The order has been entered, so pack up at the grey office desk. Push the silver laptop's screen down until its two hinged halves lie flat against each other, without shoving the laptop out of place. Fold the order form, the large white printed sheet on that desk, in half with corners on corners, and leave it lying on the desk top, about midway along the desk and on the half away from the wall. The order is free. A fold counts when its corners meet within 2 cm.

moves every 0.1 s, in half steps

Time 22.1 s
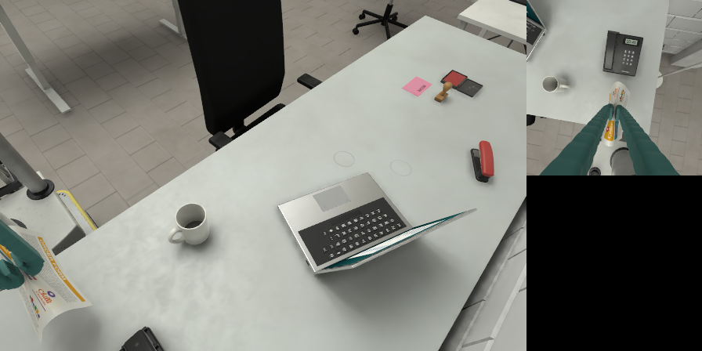C553 R394641300501600500433501426006e282505357

R573454565509502495500
R584474572512500491500
R587484575514500491500
R588492577515500488500
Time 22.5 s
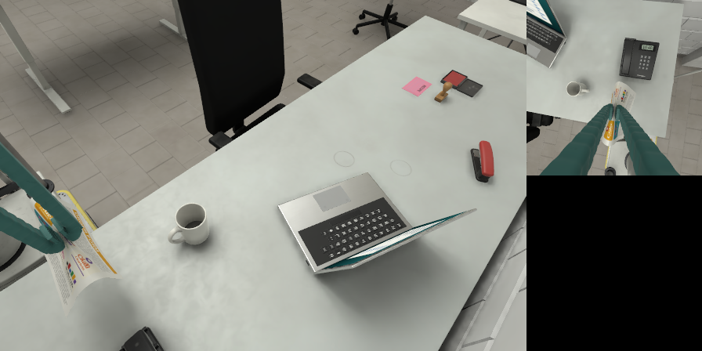C553 R413634316506600505432508427006e287505354

R588498577515502488500
R585500575514502486500
R588500577514500486500
R588498577514500486500
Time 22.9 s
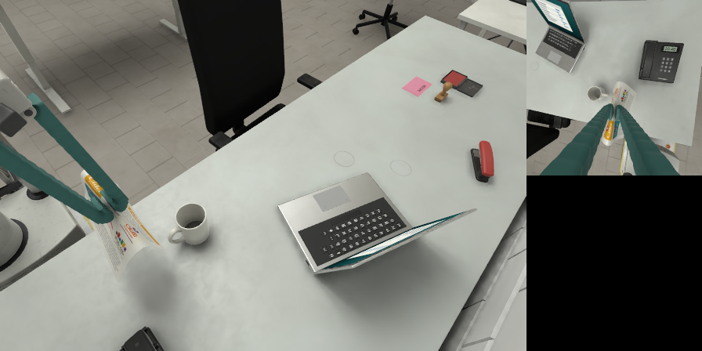C553 R428634329512599511432516428006e295505351

R590500576515502488500
R588500577515502488500
R588500577514500486500
R587498575514500486500
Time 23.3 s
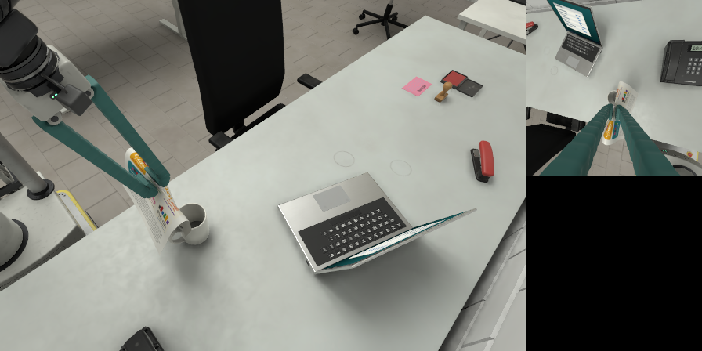C553 R449633347519596519433526430006e304506350

R587498575514502486500
R590500576514502486500
R588498577514500486500
R587500575514500486500
